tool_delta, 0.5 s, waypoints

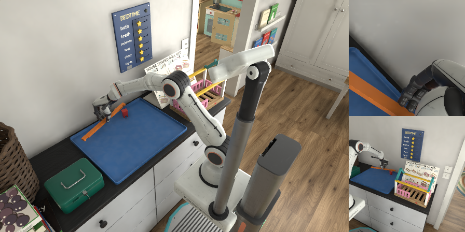R -415 1014 1102, 0 100 1, -87 -1 49, 18, tips 21 47 176, 34 86 178, 10 86 177, -15 60 80, -31 59 72. Base. Camera 1086, 1 67 75, 100 -2 0

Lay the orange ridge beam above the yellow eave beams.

R455449418523544546486t503529490i498486495m498486494r500500500l501500500
